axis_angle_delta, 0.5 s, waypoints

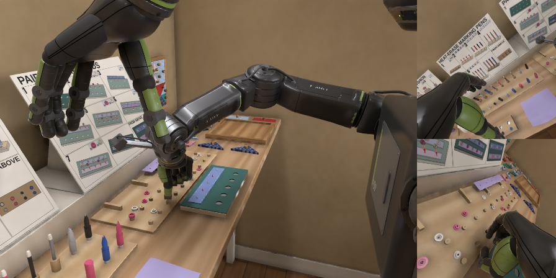R 535 -63 35, -1 0 -100, 32 -95 0, 8, tips 17 30 107, 18 63 108, 6 44 74, -10 40 66, -21 39 60. L 424 286 327, 0 0 -100, -100 0 0, 96, tips 15 12 123, 21 -106 124, 4 -106 125, -13 -107 122, -28 -104 102. Base. Camera 214 566 435, 31 -89 -34, -94 -33 0

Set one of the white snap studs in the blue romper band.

right position: 1.8 3.5 -0.5; rotation: -0.01 0.00 -1.00 19.3; gripper: 0.8; thumb: 0.0 0.0 0.0; middle: 0.0 0.0 0.0; ring: 0.0 0.0 0.0; little: 0.0 0.0 0.0
left position: 0.0 0.0 0.0; rotation: 0.08 -0.99 -0.07 0.1
base: 0.0 0.0 0.0
